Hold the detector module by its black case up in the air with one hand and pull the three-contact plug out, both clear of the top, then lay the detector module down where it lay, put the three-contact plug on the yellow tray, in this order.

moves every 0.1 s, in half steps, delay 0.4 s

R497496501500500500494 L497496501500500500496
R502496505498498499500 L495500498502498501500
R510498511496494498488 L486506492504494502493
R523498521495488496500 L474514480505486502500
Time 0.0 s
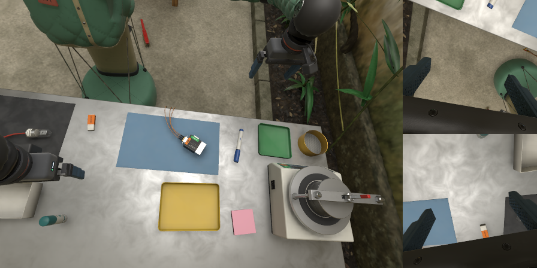C568 R431629267500600500400500493110e311591304 L573621347500600500400500493110e589620460

R536498531492482494494 L460522467508480506496
R548500539488478493500 L446530454514474508500
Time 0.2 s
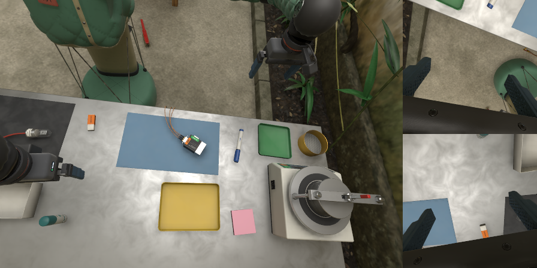C568 R431629267500600500400500493110e311591304 L573621347500600500400500493110e589620459

R560500548484472491494 L438538448516468509497
R562500552484470491500 L435538445516468509500
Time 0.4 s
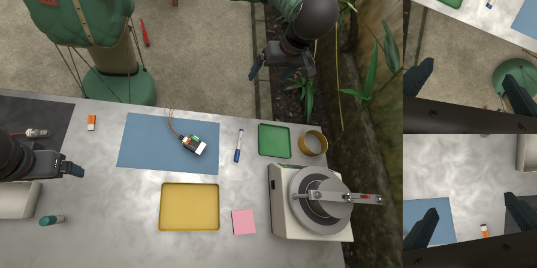C568 R433629268501600498400500490098e311591304 L571623345499600502401499490103e589620458

R563498554484470491494e528508497 L433538444515468511496e498462429
R566498553485470489500e542506494 L431538443517466512500e496446430
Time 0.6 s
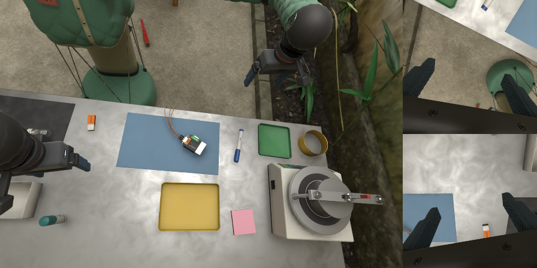C568 R437629271503600495402502483092e313591304 L567626341496600505402497481099e590618455

R567496556485468489494 L422546435519460513497e493432422
R564498552485470489500 L411554424522454514500e488416409
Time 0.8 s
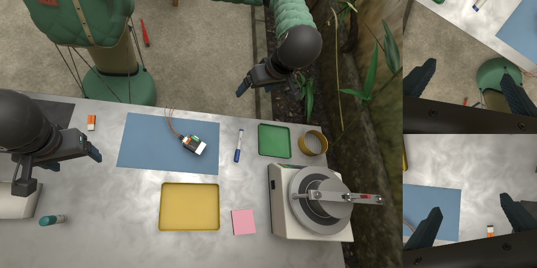C568 R444630276507599490404504472086e316591304 L560630335492599511405496469096e590616448

R564498552485468489494 L407554418525450513496e482404402
R562500552484470491500 L420548428521456512500e479418410
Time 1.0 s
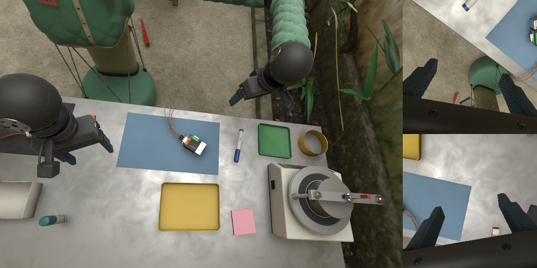C568 R449630280510599486407505464080e319591303 L556633331489598514407495463092e590614442

R567498556483470490494 L429542438517462512500
R569498557483468488500 L435540445515468511500
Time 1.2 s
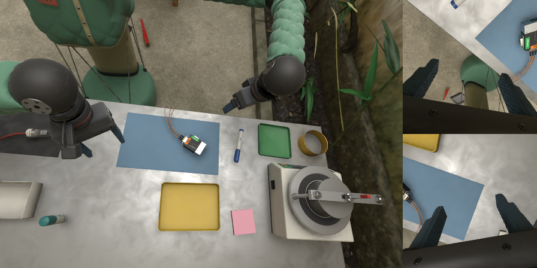C568 R459630287517597481413506450074e322591303 L548638325482597518413493452089e590610437

R567498556485468489500 L438542447513470510500
R559496550486472492500 L447542452509474509500e474464430
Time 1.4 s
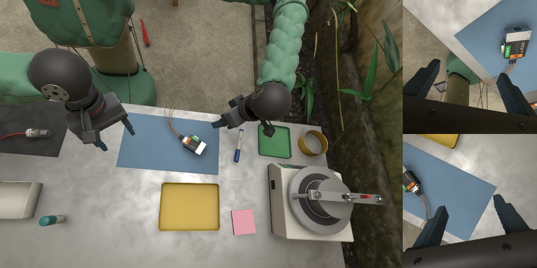C568 R466630292523595479420506440068e326592303 L539644316474594524423495436085e588600427

R552496545488476493500 L460544467508480506500e478474442
R539496535491482491500 L476534481505488504500e485490459
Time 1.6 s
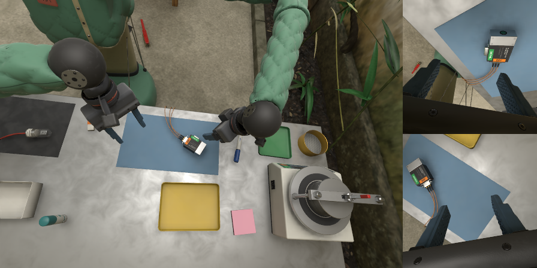C568 R474630298529592475427504431062e331591302 L532649310467591526433497426085e586594419

R525496527493486495500 L488526493
R515496515 L494512499
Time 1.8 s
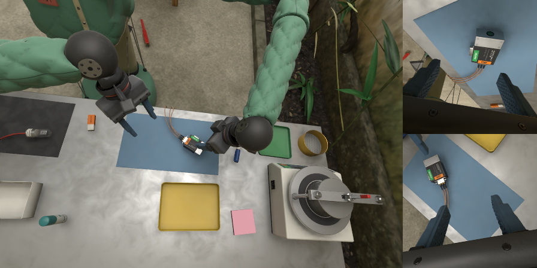C568 R481630304535590474436503423062e336592302 L526654304462588527441499419085e584590412

R504496506498498499500 L497504503
hold
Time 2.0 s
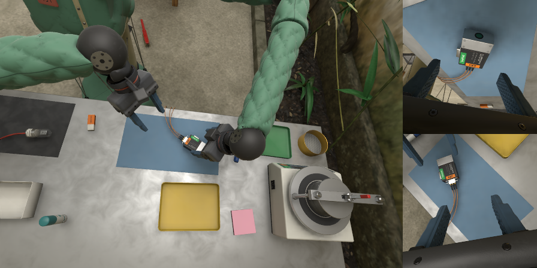C568 R485630307538589474441501419062e340592302 L523657301459587527445500416085e581587406

L497496501
hold
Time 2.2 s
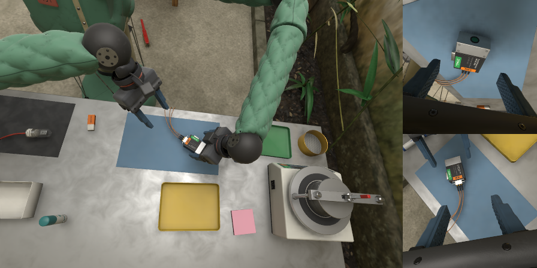C568 R489630310542587474446500416062e342593302 L521661300458586527447500415085e581587404

hold
hold
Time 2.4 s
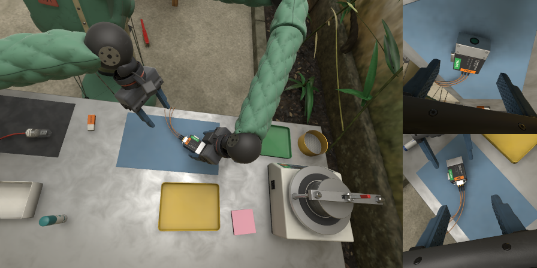C568 R489630310542587473446500416062e343593302 L521662300457587527447500415085e581587404

R496496505 L498494504
R496494505 L498492505
hold
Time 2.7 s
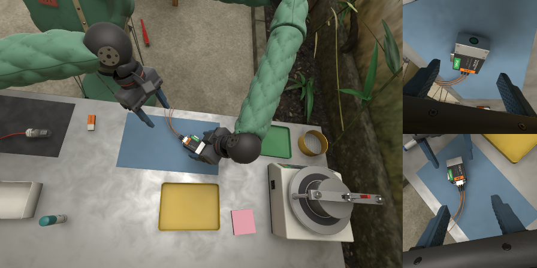C568 R489630310542587473446500416062e342593302 L521662300458587527447500415085e581587404

hold
hold
L497504503500500500487
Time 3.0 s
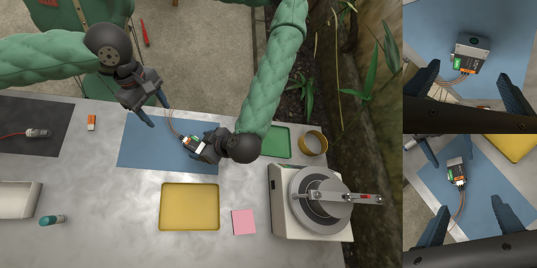C568 R489630311542587473446500416062e342593302 L521661300457587527447500415085e581587404

L496512505500500500480
L494522508
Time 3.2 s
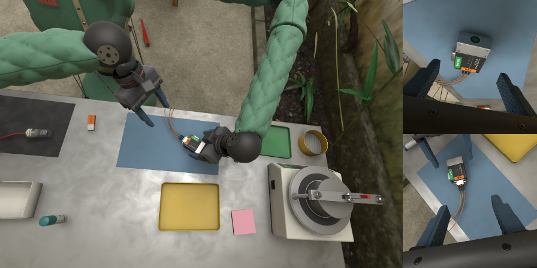C568 R489630311542587473446500416062e342593302 L521661300458587527447500415085e581587405

L491526509498500499477
L490524509
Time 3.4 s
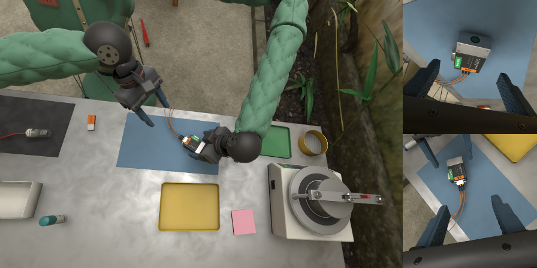C568 R489630311542587473446500416062e342593302 L521661300457587527447500415085e581587405

L490518507500498500500e494494484
L493510506e491486481
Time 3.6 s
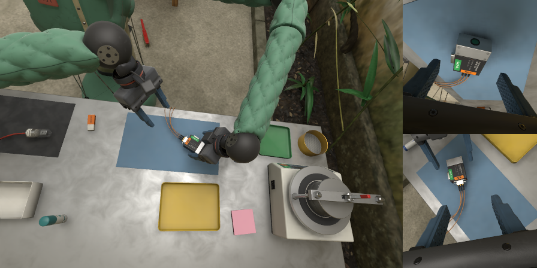C568 R489630311542587473446500416062e342593302 L521663301457586527447500415085e581587404

L494504504e491486481
hold
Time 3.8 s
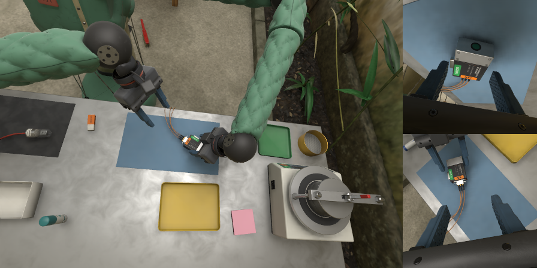C568 R489630311542587473446500416062e342593302 L520667301458587526447500415062e581588405

hold
hold
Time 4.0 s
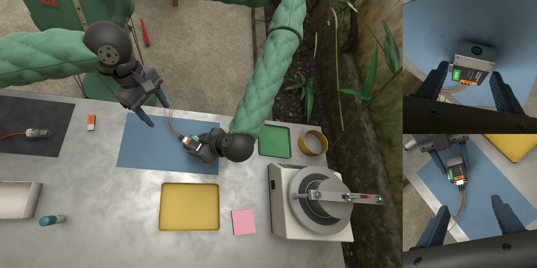C568 R489630311542587473446500416062e342593302 L519669302457587526448500415062e581588404

L499496502500500500460
L497496503500500500460
